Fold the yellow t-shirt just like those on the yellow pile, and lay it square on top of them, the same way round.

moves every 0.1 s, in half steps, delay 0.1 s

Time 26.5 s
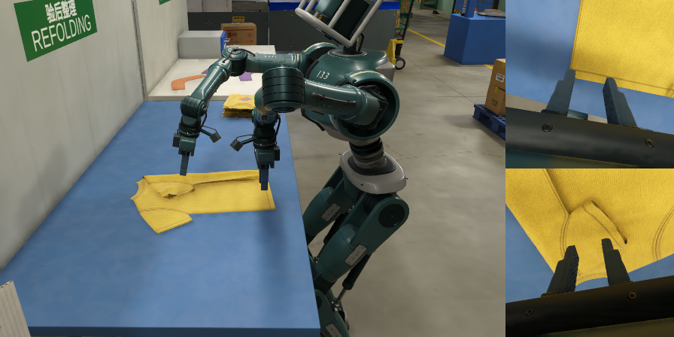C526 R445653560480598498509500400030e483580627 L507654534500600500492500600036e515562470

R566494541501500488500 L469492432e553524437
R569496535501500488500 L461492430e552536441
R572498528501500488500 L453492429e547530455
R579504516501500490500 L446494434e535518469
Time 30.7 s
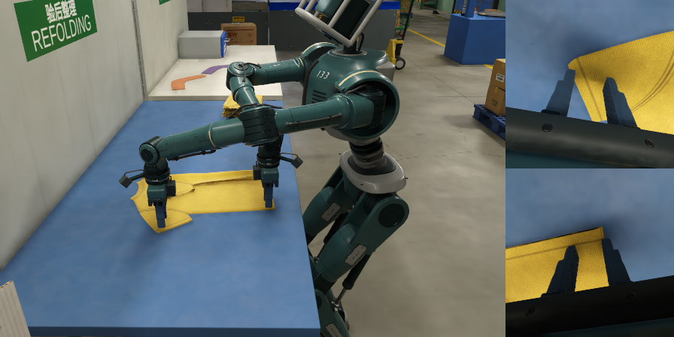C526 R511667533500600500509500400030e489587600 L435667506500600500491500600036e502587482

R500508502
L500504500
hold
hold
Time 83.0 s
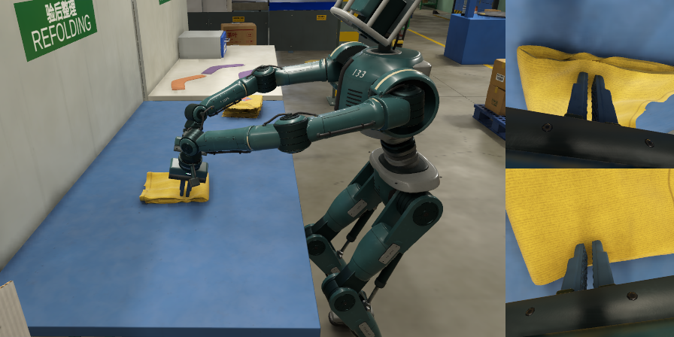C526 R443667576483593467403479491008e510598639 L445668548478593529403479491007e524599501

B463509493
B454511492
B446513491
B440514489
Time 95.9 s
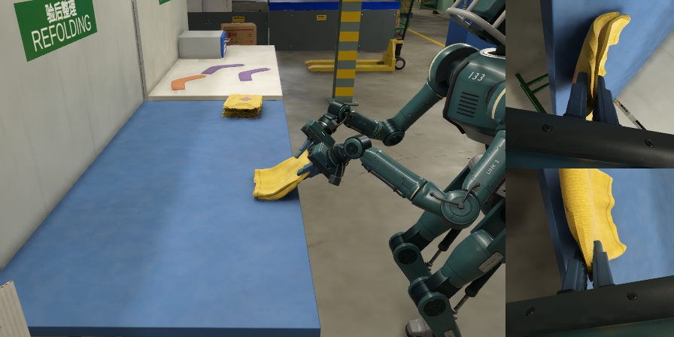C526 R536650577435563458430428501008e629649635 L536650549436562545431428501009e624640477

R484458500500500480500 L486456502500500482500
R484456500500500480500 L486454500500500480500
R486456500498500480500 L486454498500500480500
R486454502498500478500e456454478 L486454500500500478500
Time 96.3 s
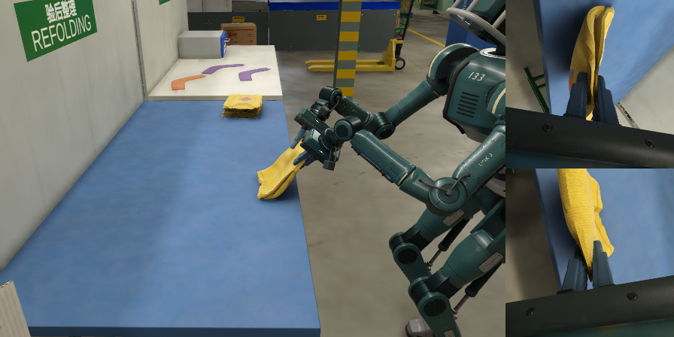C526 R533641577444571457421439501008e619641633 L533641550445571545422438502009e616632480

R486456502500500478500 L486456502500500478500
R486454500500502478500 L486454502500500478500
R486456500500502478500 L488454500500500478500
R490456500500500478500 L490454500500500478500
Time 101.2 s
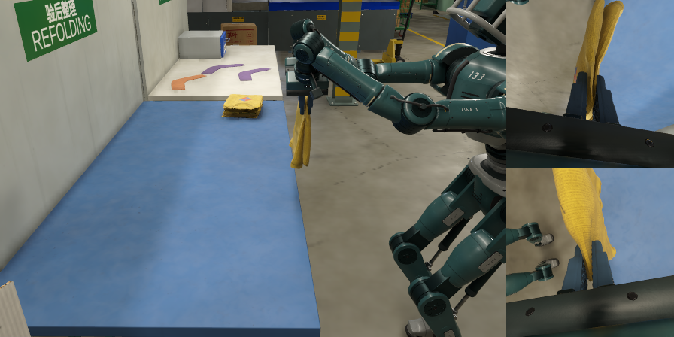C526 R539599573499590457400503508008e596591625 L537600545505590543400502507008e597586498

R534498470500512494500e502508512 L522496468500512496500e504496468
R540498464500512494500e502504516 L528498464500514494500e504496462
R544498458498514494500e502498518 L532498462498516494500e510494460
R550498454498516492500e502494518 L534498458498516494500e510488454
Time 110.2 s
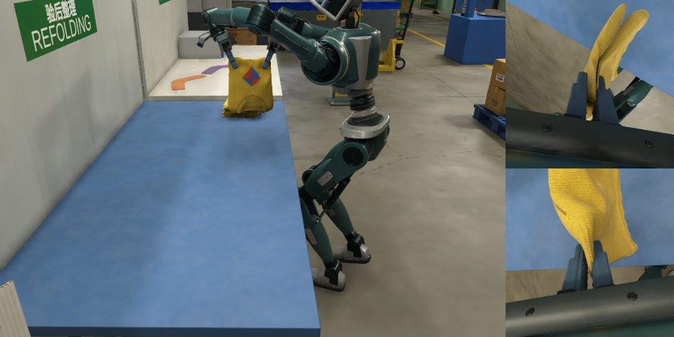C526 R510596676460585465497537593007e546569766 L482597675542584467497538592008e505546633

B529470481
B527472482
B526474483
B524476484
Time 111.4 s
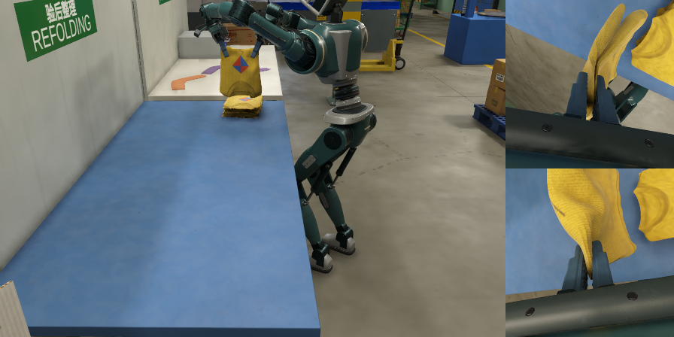C526 R500596727456585470509537592007e547569812 L471597730537584461509538592008e488546685

B503497498
hold
hold
hold
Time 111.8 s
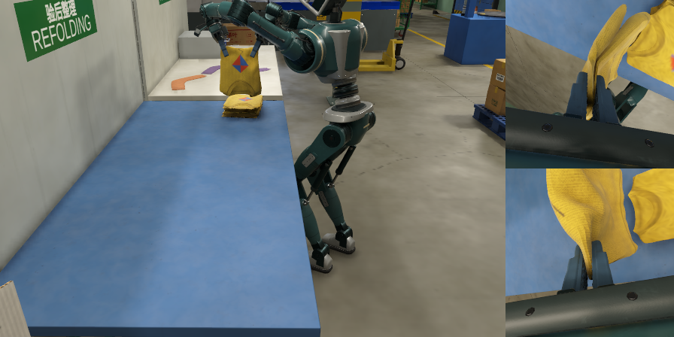C526 R499596730456585470510537592007e547569815 L471597733537584461510538592008e488546688

hold
hold
hold
hold
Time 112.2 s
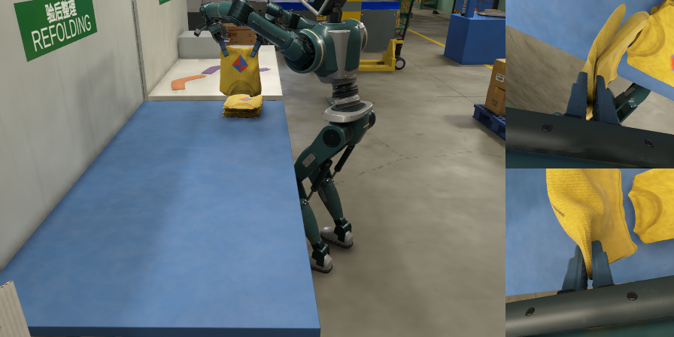C526 R499596730456585470510537592007e547569815 L471597733537585461510538592008e488546688

E512494
E537483
E565470
E581463
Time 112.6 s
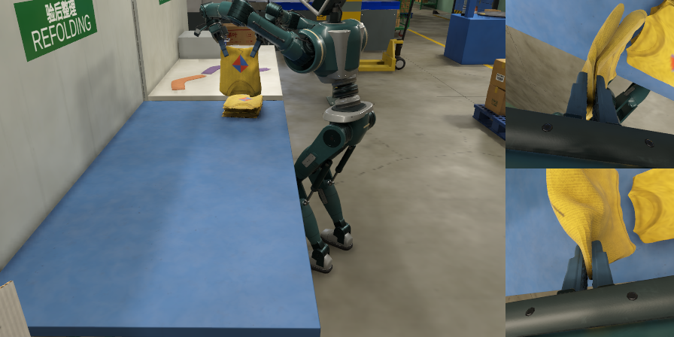C526 R499596730456585470510537592007e547569815 L471597733537585461510538592008e488546688

E574466
E549478
hold
hold
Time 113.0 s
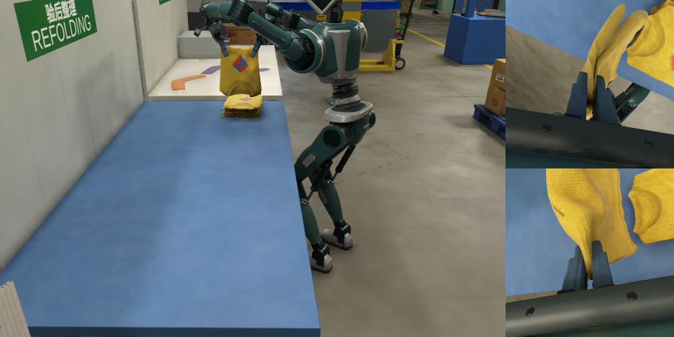C526 R499596730456585470510537592007e547569815 L471597733537585461510538592008e488546688

hold
hold
hold
hold
R499510498 L498510499
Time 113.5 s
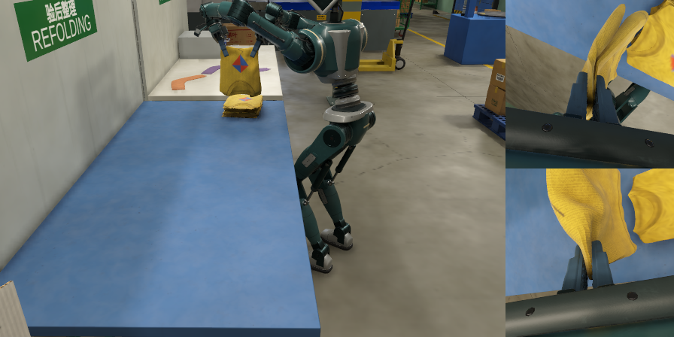C526 R499596730456585470510537592007e547569815 L471597733537585461510538592008e488546688

R497520497498502501500 L495520497498502501500
R496526495 L493526498
R497526497498502499500 L495524497
R497526497496502499500 L495526497498500501500
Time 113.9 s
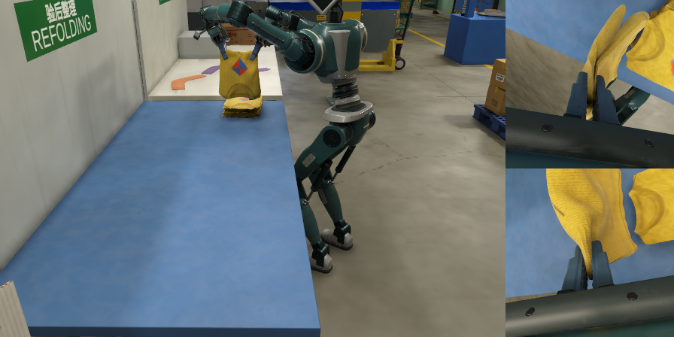C526 R499600729456584470510538592007e547571815 L470600732536584460510539592008e487547688

R497526497 L496528499
R498530499498502501500 L496530499498502501500
R499532498498502501500 L498530499498502501500
R500536500498502501500 L500534500
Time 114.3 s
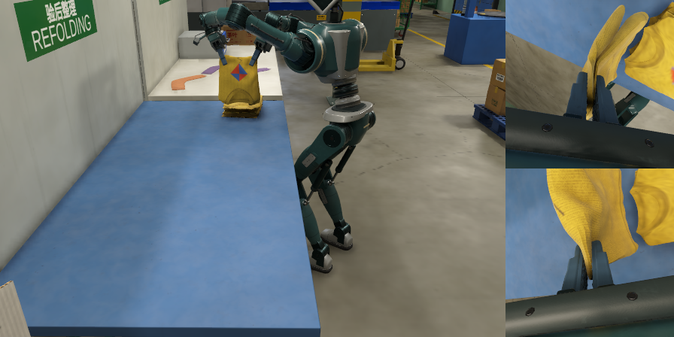C526 R498607728455584469511540591007e546574816 L469607732536584459511540591008e485550688

R501540502 L501540502498500501500
R502540506498500499500 L501542504496500499500e487522506
R502536508496500499500 L500538508
R500526515 L501528512
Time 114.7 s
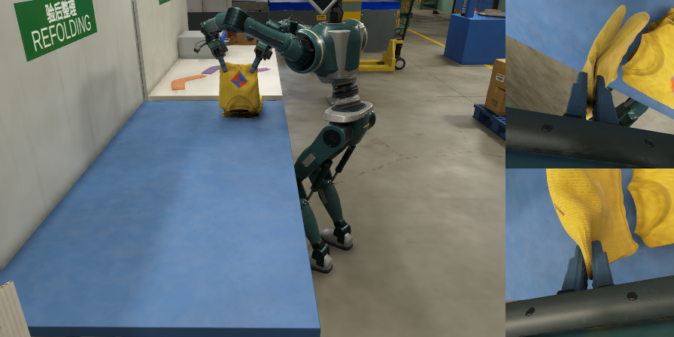C526 R498615729455583467511542590007e546578817 L470615732536583457511542590008e483553689

R504516520 L501516518499500502500
R505508532498500501500 L504508530
R506504542 L506504542498500501500
R506504550 L506504550
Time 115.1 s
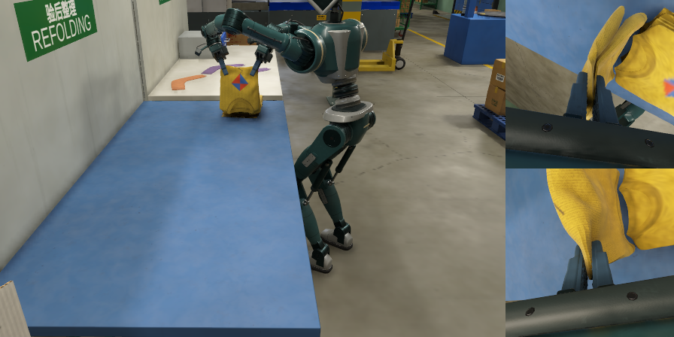C526 R499618734455582466511543590007e547581823 L470618737535583456511543590008e481555694

R506504550498502499500 L506504552
R505506548 L505506548498500501500
R506506542498500499500 L506506542
R505508540496500501500 L505508540496500499500
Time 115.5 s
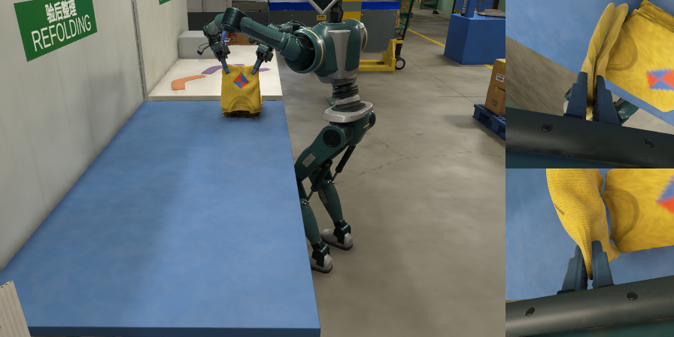C526 R500619745455582465511544589007e551583832 L471620748535582455511544589008e480555704

R505508538 L505508538
R504510536498500499500 L504508536496500501500
R505510532496500499500 L505508532e503500541
R504510530 L504510530498500501500
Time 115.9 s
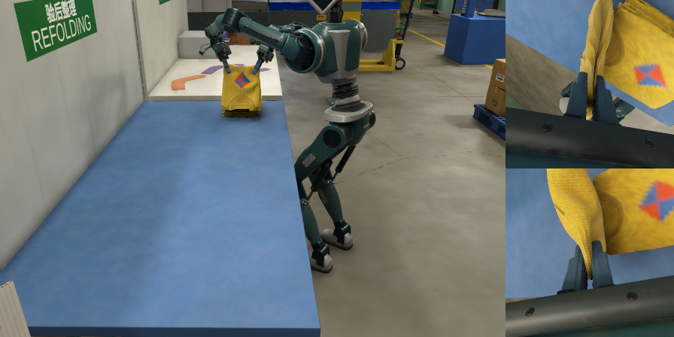C526 R501621752455581463511546588007e556586840 L472621756535581453510547588008e480556713

R504510530496502501500 L504512530496502501500
R503512526496502499500 L503514526496502499500
R503514524496500499500 L503514524496500499500
R502516522 L502514522
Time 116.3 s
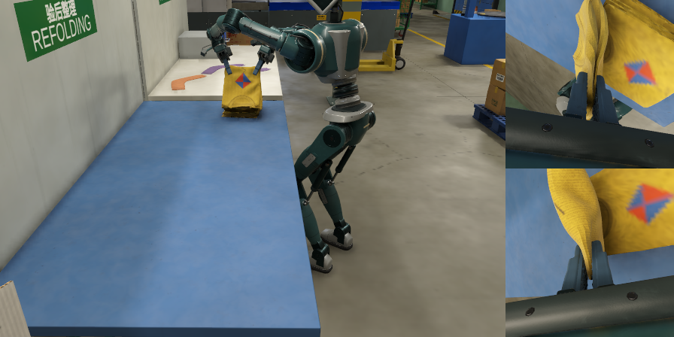C526 R502623758454580461511549586007e560590846 L473624762535580450511549586008e480558721

R504516520496500501500 L504514522498500501500
R504514520 L504514520496500501500
R503514518 L503514518
R501508512498500499500 L501508510
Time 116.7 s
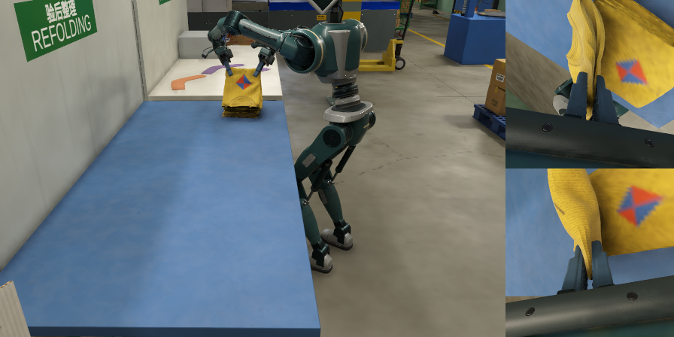C526 R502626763454579459510551585007e564593850 L474627766535578449510551585008e481560727

R501504504
R500500500
hold
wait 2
R500506506498502501500 L500506508498500501500
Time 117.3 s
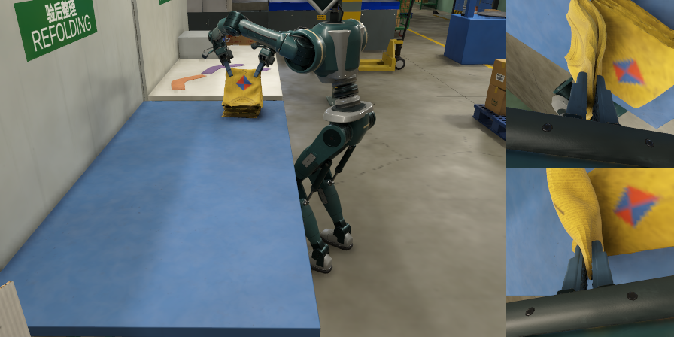C526 R503627764454578458510551585007e565594851 L474628767535578449510551585008e481561728

R502512514496502501500 L500512515496500501500
R503516518 L501516518496500499500
R503518518496500501500 L503518518496500499500
R501520518496500501500 L503520518496500501500
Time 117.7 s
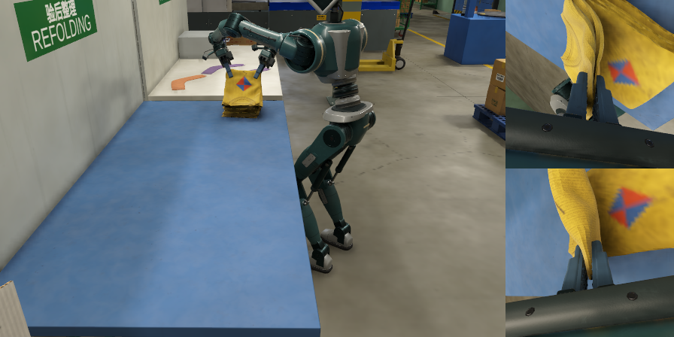C526 R503629766454577457511553584007e567596853 L474630770535578447510553584008e481563732

R502522522494500500500 L502522520494500502500
R502524522494500500500 L502526522494500502500
R502528522494500502500 L502528522494502500500
R504530522494500502500 L502530522494502502500
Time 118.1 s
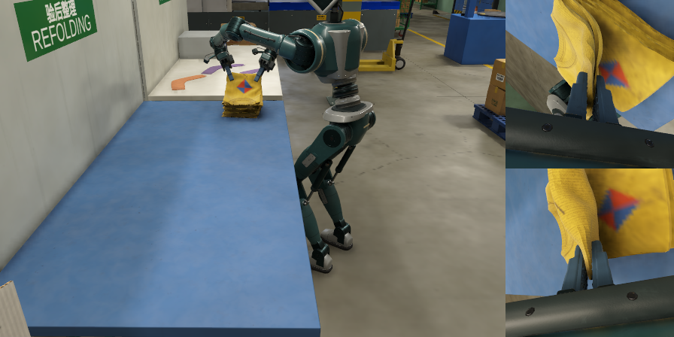C526 R503635771453575454510556582007e572600857 L474635775534575444510556582008e482568739

R504532522494502500500 L504532522494500502500
R504532520494502500500 L504532520494500502500
R501532518494500500500 L501532518494500500500
R503530518494500502500 L501530516494500500500
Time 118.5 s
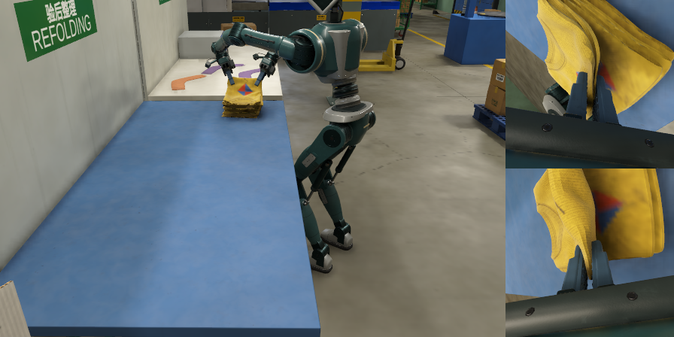C526 R504641775453573451510560580007e577605860 L475642779533573440510560579008e485575746

R502528516494500502500 L502530516496500501500
R502526514494500502500e519510507 L501526512496500501500
R501524512496500499500e514508506 L501524510496500501500
R503522510496500499500 L501522510496500501500
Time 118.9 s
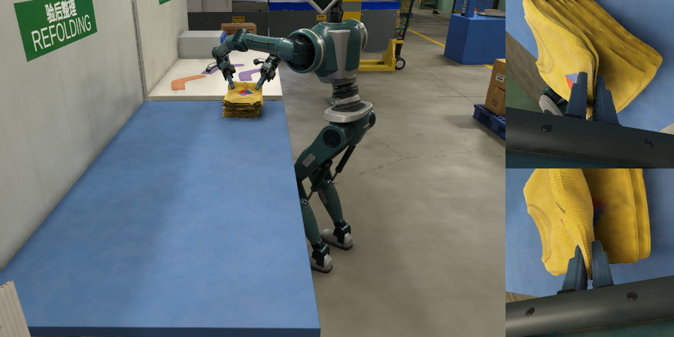C526 R504647779452571448509563577007e582609861 L475648782533571438510563577008e488582752

R502520508 L503520510496500501500
R500512506498500501500 L502510506
hold
hold
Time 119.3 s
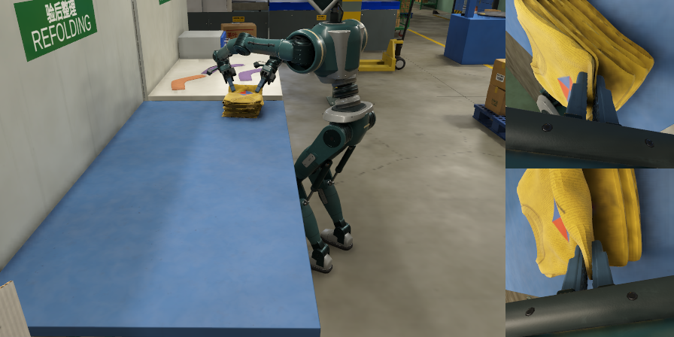C526 R504650780452570446509565576008e584611862 L476651784533570437509565576008e490587756

hold
R499498498502500499540 L499496496500500500540
R501494496502500499540 L498492494499500498540
R500490494500500500539 L498488492501500498540
R498488492 L500488492
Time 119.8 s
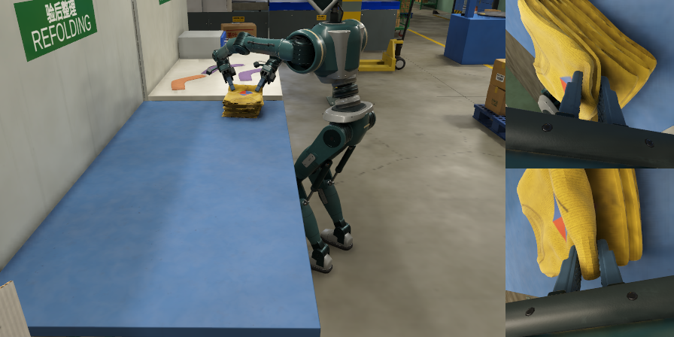C526 R504650779452570447509564576025e584611862 L475650783534570437510564576023e490586755

R498488492500500500500 L500488494
R499488496 L499490498
R502492506 L500492506
R501496512 L501496512
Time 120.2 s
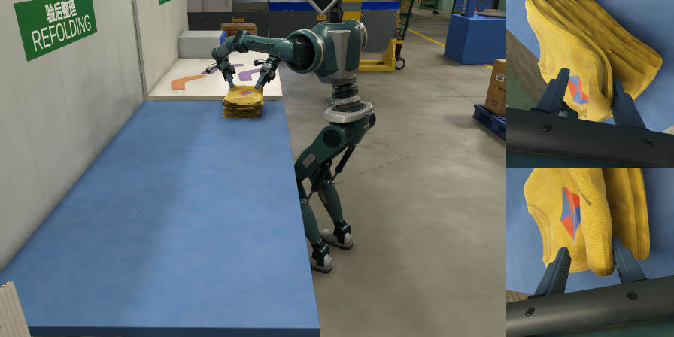C526 R504647778452570447509564576050e583610861 L475648782534570437510564576050e488583753

R503498518502500499500 L503500518
R503498524504500499500 L502500522502500501500
R503500526504500499500 L503500526504500501500e521506521
R503500526504500499500 L503500526506500498500e524506525
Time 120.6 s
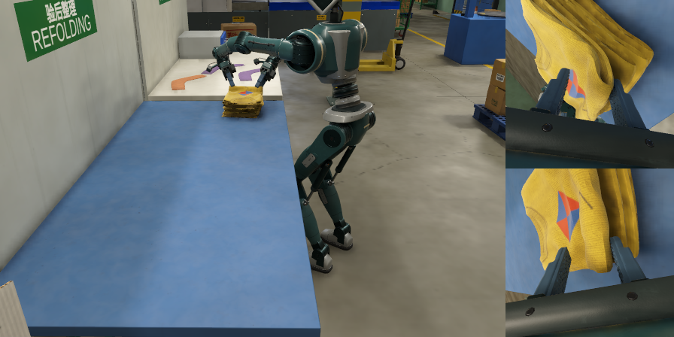C526 R505647783453571448510563577050e585609863 L476647786533571438509563577050e491585756

R503498526508500498500 L504500528508500498500e517512522
R504496528510500499500 L503498526508500500500e512508513
R504494528512500499500 L503494526510500499500
R503492526512500499500 L503490526514500498500
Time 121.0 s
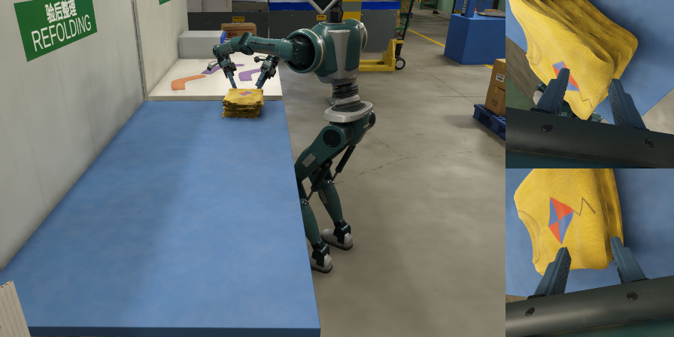C526 R505646788453574452510559580050e587606865 L476647791534573441510559580050e494587760

R503486524516500498500 L503486524516500498500
R502480520518500497500 L502478520518500499500
R502470516520500498500 L503472518522500498500
R503468512520500498500 L501468512522500498500
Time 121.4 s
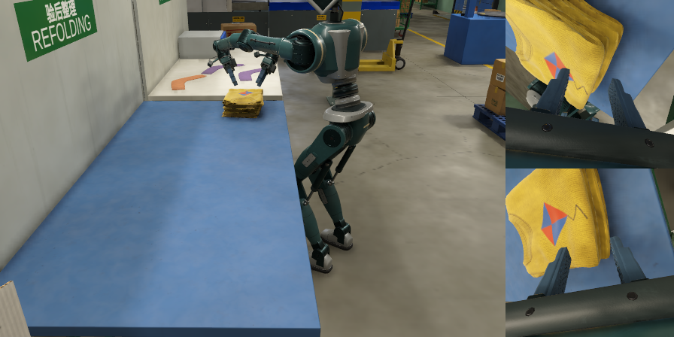C526 R506643793454580462511548587050e586601866 L477643797535580451511548587050e494584760

R500478506514500498500 L500478506514500498500
R499492502
L501500502
hold
